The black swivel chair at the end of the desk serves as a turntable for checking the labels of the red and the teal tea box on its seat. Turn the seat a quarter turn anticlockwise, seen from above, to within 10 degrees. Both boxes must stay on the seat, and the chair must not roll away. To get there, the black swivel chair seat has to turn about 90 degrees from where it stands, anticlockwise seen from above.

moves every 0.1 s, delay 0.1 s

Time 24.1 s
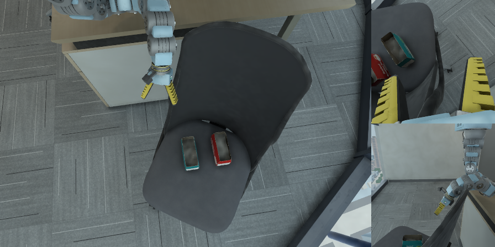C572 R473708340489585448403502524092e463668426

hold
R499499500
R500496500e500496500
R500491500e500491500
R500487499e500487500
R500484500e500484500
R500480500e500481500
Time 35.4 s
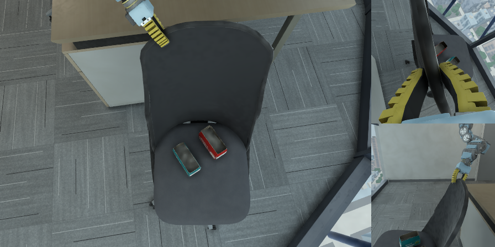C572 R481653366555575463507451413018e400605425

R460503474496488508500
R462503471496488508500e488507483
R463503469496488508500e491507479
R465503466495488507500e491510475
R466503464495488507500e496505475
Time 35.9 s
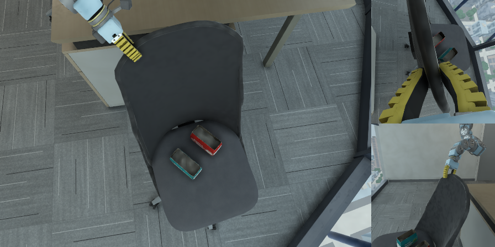C572 R459653353554580473533451419018e391610417

R467503461495489507500e505494477
R470504459494489507500e509492475
R472504457494489507500e510494469
R474504455494489506500e509496465
R477504453494489506500e509497460
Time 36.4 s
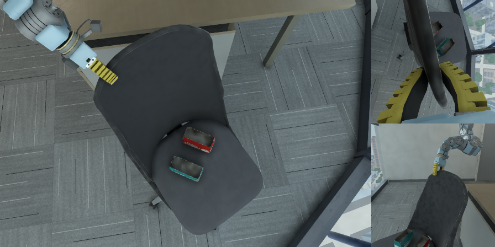C572 R442653333551584480555450433019e392608402

R480504453494489505500e509496458
R483504452494489505500e506498456
R486503451494490504500e505497455
R489503449493490503500e502498454
R493503451494490503500
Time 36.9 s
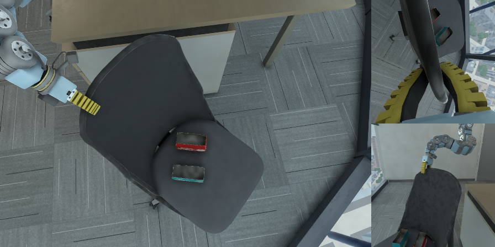C572 R431654308548586483573450454019e396606378

R495503458495492502500e497498460
R497503465496494501500e498494469
R499503475496496501500
R501503483497498500500
R501503492
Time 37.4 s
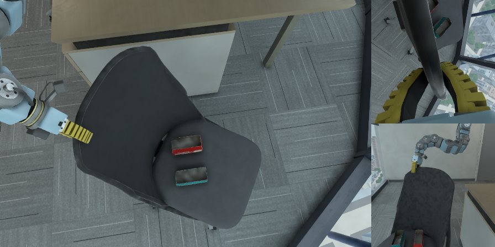C572 R428654288547587484582450470020e394604356

hold
hold
R501503500499502500532
hold
hold
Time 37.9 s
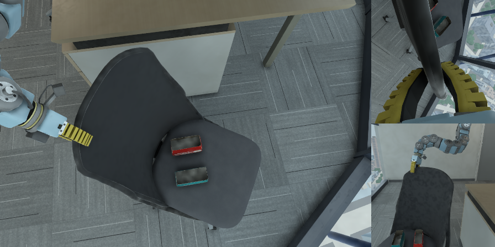C572 R429654287547587484582450471029e394604354

R500500499500501499500
R500499499500501499519
R495493496499501499500
R489484494498501499529
R482474489496501497500
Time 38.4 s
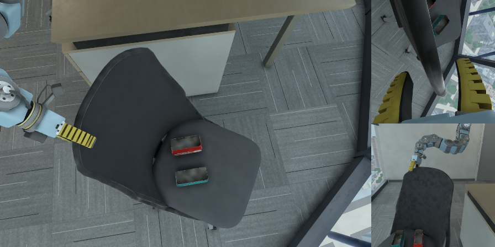C572 R427652286548586482580449470074e393604355

R477468485495502495500
R477467485494502495500e494487494
R480470486494502495500e495487495
R485478490496502496500
R489485493497501497500
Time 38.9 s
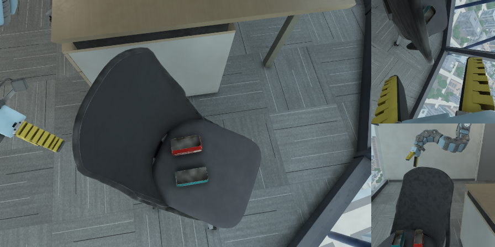C572 R416636279554579472575439473092e390599353

R496492496
hold
hold
hold
hold
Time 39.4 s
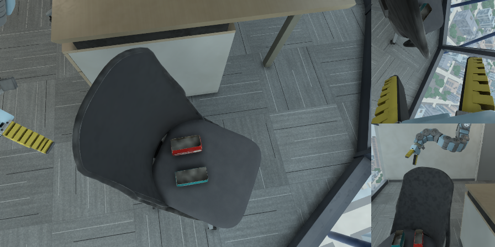C572 R414633278556577470573437474092e389597351

hold
hold
hold
hold
hold
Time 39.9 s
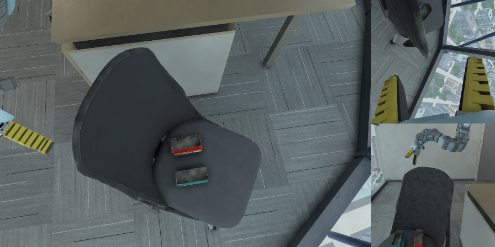C572 R414633278556577470573437474092e389597351

done
